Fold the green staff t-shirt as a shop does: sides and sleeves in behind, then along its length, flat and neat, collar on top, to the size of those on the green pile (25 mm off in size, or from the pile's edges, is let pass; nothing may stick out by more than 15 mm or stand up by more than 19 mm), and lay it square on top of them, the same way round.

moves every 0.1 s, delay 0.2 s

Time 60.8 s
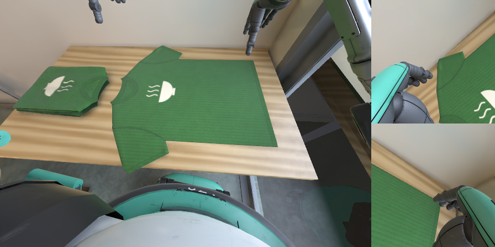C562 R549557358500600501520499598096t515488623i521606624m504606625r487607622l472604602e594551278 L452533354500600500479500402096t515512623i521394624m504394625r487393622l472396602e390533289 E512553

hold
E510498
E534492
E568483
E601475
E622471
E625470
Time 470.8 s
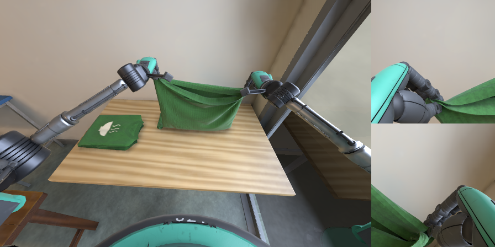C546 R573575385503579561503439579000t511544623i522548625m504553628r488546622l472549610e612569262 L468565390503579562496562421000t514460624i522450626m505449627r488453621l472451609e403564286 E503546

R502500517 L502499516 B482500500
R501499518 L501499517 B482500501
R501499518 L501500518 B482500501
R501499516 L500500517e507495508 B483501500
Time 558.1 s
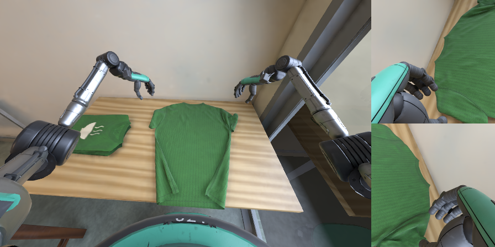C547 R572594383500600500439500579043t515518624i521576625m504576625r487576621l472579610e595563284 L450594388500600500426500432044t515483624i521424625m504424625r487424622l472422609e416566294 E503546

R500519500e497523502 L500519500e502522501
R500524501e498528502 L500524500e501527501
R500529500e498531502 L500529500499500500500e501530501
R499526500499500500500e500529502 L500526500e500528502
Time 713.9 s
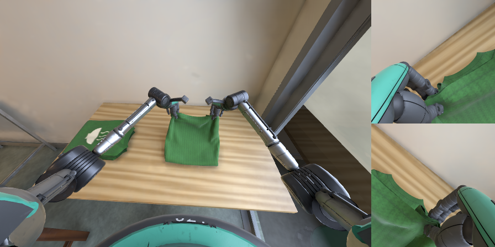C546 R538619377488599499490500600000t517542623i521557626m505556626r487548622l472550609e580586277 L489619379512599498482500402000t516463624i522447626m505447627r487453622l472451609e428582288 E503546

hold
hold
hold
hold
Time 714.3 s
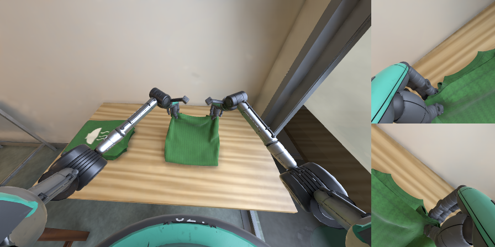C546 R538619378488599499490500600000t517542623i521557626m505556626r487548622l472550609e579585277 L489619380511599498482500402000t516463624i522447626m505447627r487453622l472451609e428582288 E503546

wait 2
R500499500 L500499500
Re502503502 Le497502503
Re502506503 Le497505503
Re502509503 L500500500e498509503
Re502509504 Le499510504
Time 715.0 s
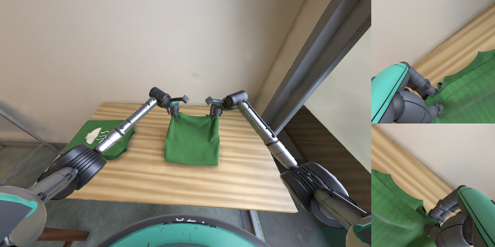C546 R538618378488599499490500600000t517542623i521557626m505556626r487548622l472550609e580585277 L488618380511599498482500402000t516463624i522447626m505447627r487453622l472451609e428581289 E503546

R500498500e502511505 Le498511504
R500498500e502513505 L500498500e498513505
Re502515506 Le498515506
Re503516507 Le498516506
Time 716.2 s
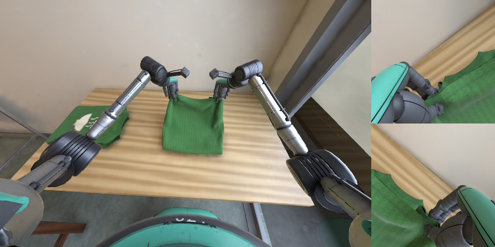C550 R538593371488599499490500600000t517542623i521557626m505556626r487548622l472550609e582579279 L488592374511599498482500402000t516463624i522447626m505447627r487453622l472451609e426575290 E503546

Re501517512 Le500517511
Re501517512 Le501517511
Re500516513 Le501517511
Re500516513 Le501517511
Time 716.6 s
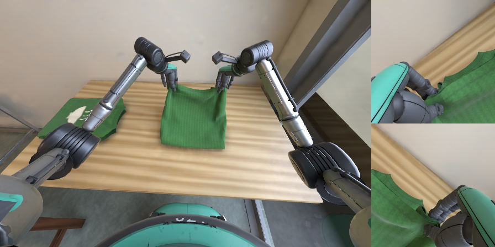C552 R537582368488599499490500600000t517542623i521557626m505556626r487548622l472550609e583576280 L488582370511599498482500402000t516463624i522447626m505447627r487453622l472451609e425572291 E503546

R500500500e500515513 Le501515511
Re500513511 L500500500e501513510
Re499510509 L500500500e501511508
Re499508507 Le501509506
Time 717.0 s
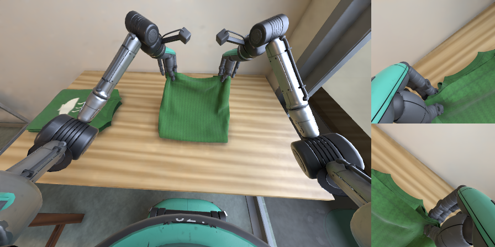C554 R537572364488599499490500600000t517542623i521557626m505556626r487548622l472550609e583573280 L488572366511599498482500402000t516463624i522447626m505447627r487453622l472451609e426568292 E503546

R500500500
R500501500e500504504 L500501500e501505503
Re500503503 Le500504502
hold
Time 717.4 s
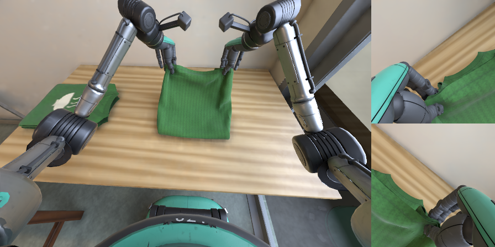C555 R537568362488599499490500600000t517542623i521557626m505556626r487548622l472550609e582571281 L488568365511599499482501402000t516463624i522447626m505447627r487453622l472451609e426567292 E503546

hold
hold
hold
hold
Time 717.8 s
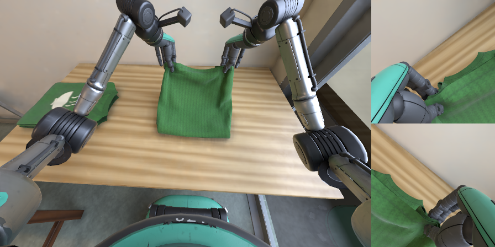C555 R537567362488599499490500600000t517542623i521557626m505556626r487548622l472550609e582570281 L488567364511599498482500402000t516463624i522447626m505447627r487453622l472451609e426567292 E503546

hold
L500500500
hold
L500500500500500499500
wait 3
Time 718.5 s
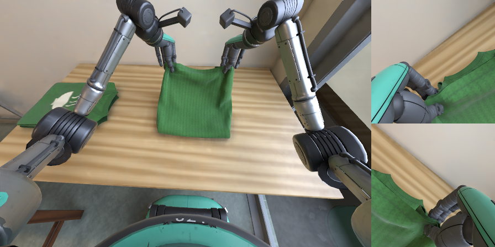C555 R537568362488599499490500600000t517542623i521557626m505556626r487548622l472550609e582571281 L488568364512599498482500402000t516463624i522447626m505447627r487453622l472451609e426567292 E503546

hold
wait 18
R500503502 L500503502
R500507505 L501506505499500500500
R500510507499500499500 L501510507
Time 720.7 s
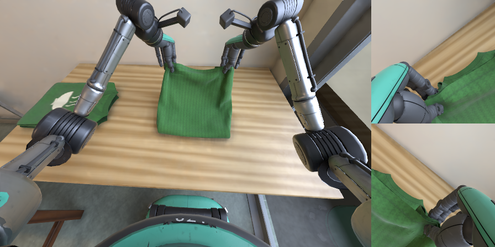C555 R537568362488599499490500600000t517542623i521557626m505556626r487548622l472550609e582571281 L488568365512599498482500402000t516463624i522447626m505447627r487453622l472451609e426567292 E503546

R500511508 L501510509
R500512509499500500500 L501512510499500500500
R500514509499500500500 L501513510
R501515509498500500500 L501515510498500501500
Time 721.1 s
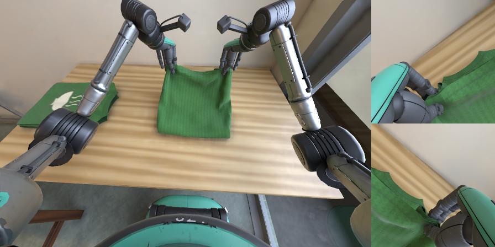C555 R537573366489599498490501600000t517542623i521557626m505556626r487548622l472550609e581571281 L488572368512599497482499402000t516463624i522447626m505447627r487453622l472451609e427567292 E503546

R501516510 L501516511498500501500
R501516510498501500500 L501516511498500500500
R500517510498500499500 L500517510498500500500
R500517509497500499500 L500517510497500500500
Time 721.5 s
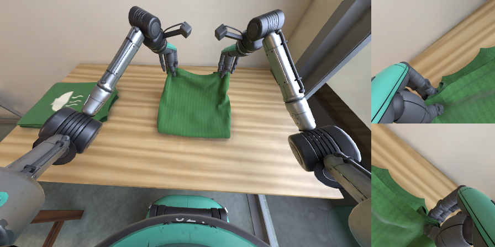C555 R537579370489599495491504599000t517542623i521557626m505556626r487548622l472550609e580571282 L488579373511599494482496402000t516463624i522447626m505447627r487453622l472451609e429567292 E503546

R500518509497500500500 L501518509497500501500
R501519508496500500500 L501518509496500501500
R500519507495500499500 L501518508495500501500
R500518507494500499500 L500517507495500501500
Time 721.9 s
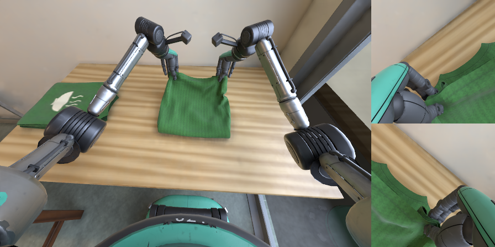C555 R538587373490599490491509599000t517542623i521557626m505556626r487548622l472550609e577571283 L489586376510599489482491402000t516463624i522448626m505447627r487453622l472451609e432567293 E503546

R500517507494500500500 L500517506494500501500
R500516506495500500500 L500517506494500501500
R500516505495500499500 L500516507495500501500
R501515506 L501516507
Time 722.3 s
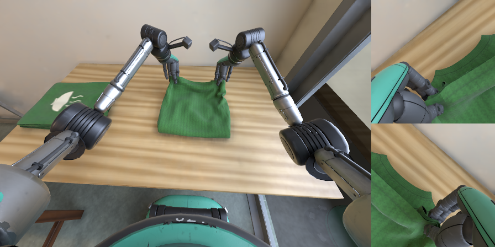C555 R538594376490598482491517598000t517542623i521557626m505555626r487548622l472550609e574569285 L489594379509598480482482403000t516463624i522448626m505447627r487453622l472451609e437565295 E503546

R500514507498500500500 L501514507499500500500
R500513507 L500513506
R501511507 L500511507
R501509507 L500510507
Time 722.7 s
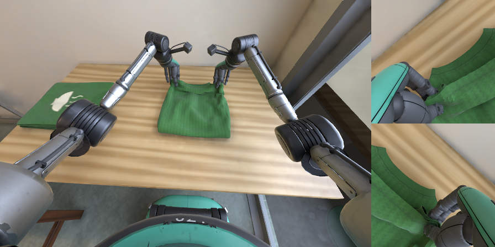C555 R538600378491597478491521597000t517542623i521557626m505555626r487548622l472550609e571568287 L489600382508597477482479404000t516463624i522448626m505447627r487453622l472451609e440564296 E503546

R500508506 L501507506
L500505503
hold
hold
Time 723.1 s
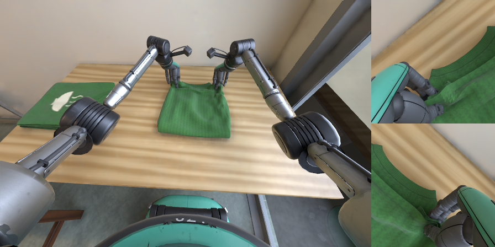C555 R538603381491597478491521597000t517542623i521557626m505555626r487548622l472550609e569567288 L489603384508597477482479404000t516463624i522448626m505447627r487453622l472451609e442563297 E503546

R501500500 L500499500
hold
hold
hold
hold
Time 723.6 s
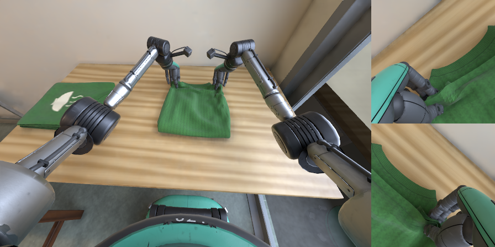C555 R538603381491597478491521597000t517542623i521557626m505555626r487548622l472550609e569567288 L489603384508597478482479404000t516463624i522448626m505447627r487453622l472451609e442563297 E503546

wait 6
R500499501501501500500t504536479 L500499501501499500500t505459477
R499499503503501500500t502525487i499483492m499494496r500507501l498507501 L500499503502499500500t503470485i498516492m499506495r499493501l498493501
R499499504504501500500t499496499i500506499m499512500r499518502l497522502 L501499503503499500500t500498498i499492500m498487500r499479502l497480502
R499499503503501500500t498473502i500524500m499525500r498532500l499530501 L501499503503499500500t498523500i499476500m499477499r500465501l500468500
R499498503503501500500t498466502i500522499m500524500r500525500 L501498503503499500500t498529501i497474500m500473499r501476499l501473499
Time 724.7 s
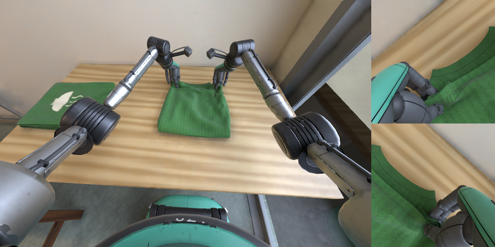C555 R538603382491598481492518598000t517542623i521557626m504556626r487552623l471553610e570567288 L489603385508597479483481403001t517462624i525447626m505445627r487449623l471448610e442563297 E503546

R499498503503501500500i500521499m500517499r502513498l501513499 L501498503503499499500t498529500i497477498r502489498l502486499
R499498502503501500500t500488500i500508499r502507499l502508498 L501498502503499499500t500512500i499488499r501494498l502492499
R499498501502502500500r501505499 L501498502503498500500t500503500i499495499
R499497501502502500500 L502497502503498500500t500499500i500499500
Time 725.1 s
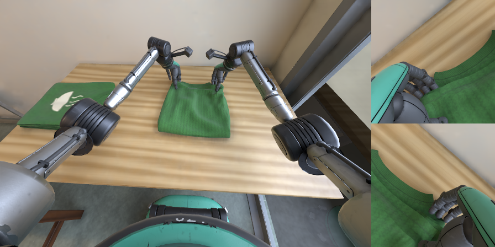C555 R537603383490598485493514599055t515511625i521582625m504582625r487579622l471581611e570568287 L490603386509598484484485402056t515490624i521419625m504418626r488422622l471418610e441564296 E503546

R499497501502501500500t500501500 L502497501502498500500m500501500
R499497501502501500500 L502497501502499500500t500499500
R498497501502502499500 L502496500502499500500
R498496500502502499500 L502496500502498500500
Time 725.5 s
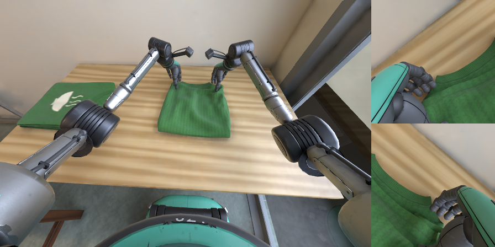C555 R537602384490599488495511599058t515510625i521583625m504583625r488584622l473585609e570569287 L490602387510599487487489402058t515490624i521417625m504417626r488417622l473414610e441565296 E503546

R497495500502502499500 L501495500501498501500
R498494500502502500500 L502495500501498501500
R498494500501502500500 L503493500501498501500
R498493500501502499500 L503493500501498501500
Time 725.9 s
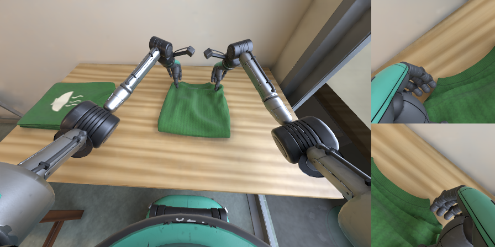C555 R536600384491599491498509600057t515511625i521583625m504583625r488584622l473586609e570569286 L491600388509599490489491401058t515489624i521417625m504417626r488417622l473414610e441565296 E503546

R497493500501502499500 L502493500501498501500
R498495500 L501496500501499500500
L500498500
hold
